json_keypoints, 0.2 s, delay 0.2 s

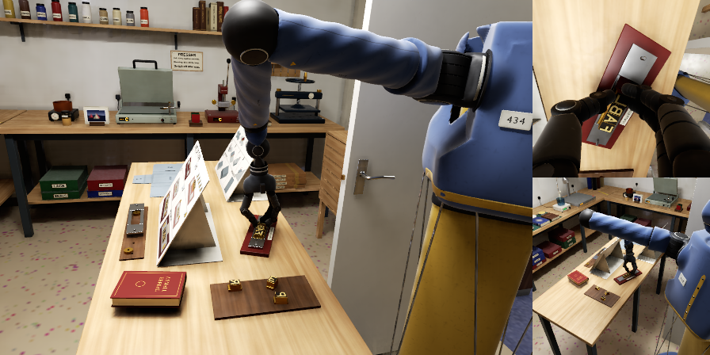R 148 -708 46, -5 7 -100, -61 79 8, 15, tips 0 -21 176, 15 10 175, -15 23 179. Base. Camera 1184 -284 624, -87 -35 -35, -39 92 6
{"arm": {"points": [153.0, -716.7, 165.5, 158.2, -721.6, 44.5, 137.0, -694.4, 47.4], "thumb": [0.0, -21.1, 176.0], "index": [15.2, 9.6, 174.6], "middle": [-15.2, 22.5, 179.0]}, "base": [0.0, 0.0, 0.000]}

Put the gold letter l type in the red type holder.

{"arm": {"points": [153.3, -717.6, 175.1, 162.4, -727.2, 53.5, 133.4, -690.0, 57.6], "thumb": [0.0, -28.5, 176.1], "index": [15.2, 19.4, 175.6], "middle": [-15.2, 28.0, 178.2]}, "base": [0.0, -0.1, 0.000]}
